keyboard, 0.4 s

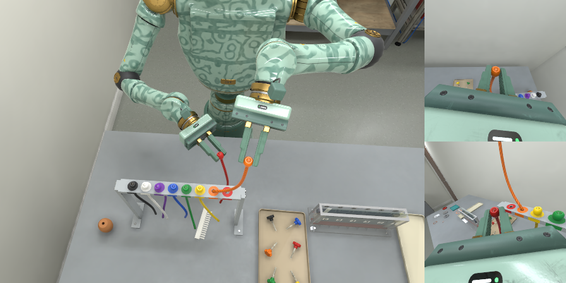R 17 739 393, 65 14 -75, -75 0 -66, 18. L 74 524 268, -25 52 -81, -95 1 31, 18. Base. Camera 1109, 0 86 51, 100 0 0

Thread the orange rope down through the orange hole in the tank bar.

R> x18 L> a12 f1 w4 x18
